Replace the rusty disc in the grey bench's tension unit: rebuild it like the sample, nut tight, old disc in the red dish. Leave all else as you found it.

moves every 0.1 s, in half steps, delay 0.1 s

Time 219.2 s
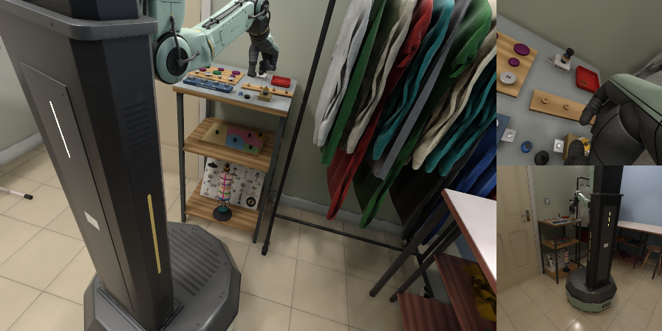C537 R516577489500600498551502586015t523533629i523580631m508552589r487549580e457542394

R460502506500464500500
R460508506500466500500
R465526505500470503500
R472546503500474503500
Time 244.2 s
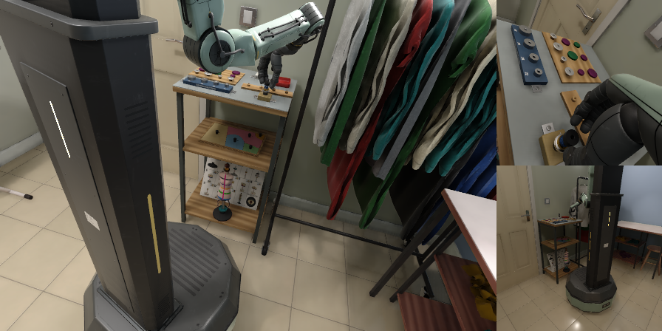C537 R528581491500600500452500588033t519530649i531581650m508581650r486548580e480540415

R493498504
R491498494t501504499
R491498492t501505499
R490500490t503506499
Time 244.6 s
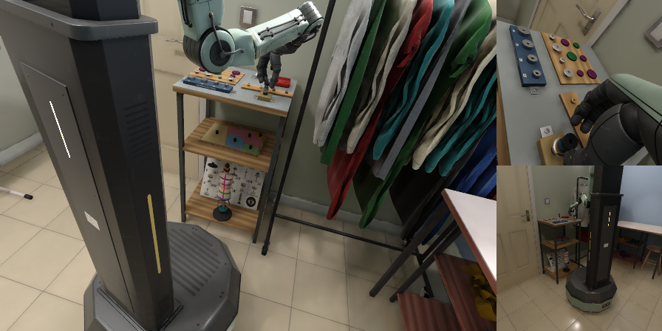C537 R527581491500600500452500588035t517527649i531581650m508581650r486548580e480540415

R487500493
R486500495t504507500
R486500497
R484500499t505509499
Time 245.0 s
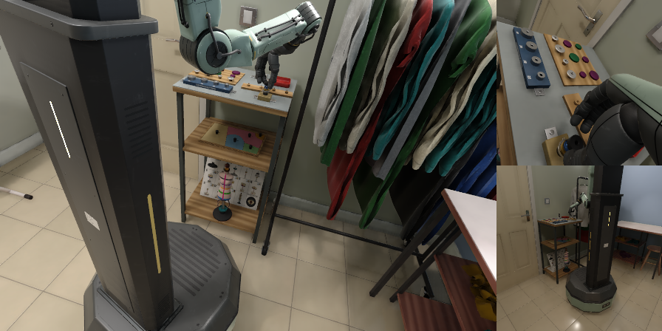C537 R525581490500600500452500588036t518527649i531581650m508581650r486548580e478540413

R484500502
R486500503t503510498
R487500507t500510498
R489500509t499509498
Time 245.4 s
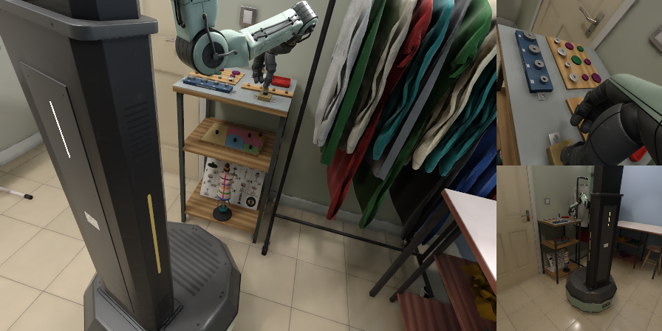C537 R522581490500600500452500588032t523530649i531581650m508581650r486548580e476541412

R492498509t497508498
R493498510t496505499
R496500510t495502500
R497500511t495500500
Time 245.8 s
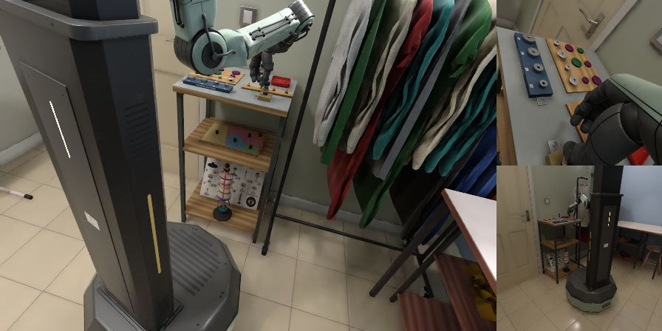C537 R520581491500600500452500588026t523537648i531581650m508581650r486548580e475541412

R500500511t495498500
R502500513t495497500
R504500513t495496500
R507500513t494495501
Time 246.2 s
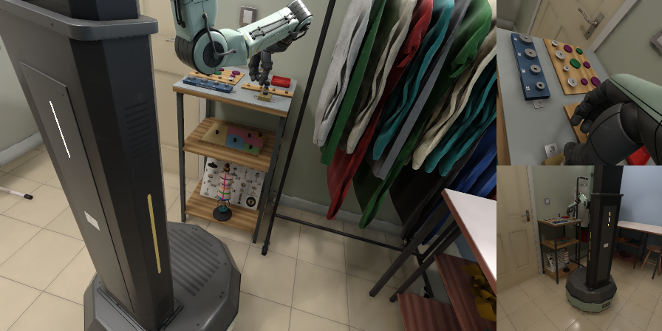C537 R519581494500600500452500588026t522536648i531581650m508581650r486548580e476541413

R509500511t494494501
R510502510t493493501
R513502507t493492501
R514502505t493491501
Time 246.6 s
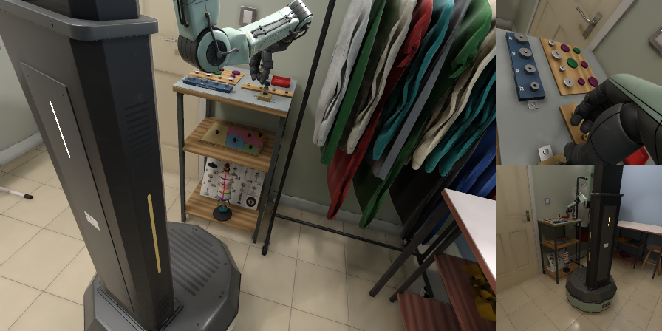C537 R520580496500600500452500588026t520536648i531581650m508581650r486548580e477540415

R514502503t494489501
R514502500t496489501
R514502497t498488501
R514502494t500489502
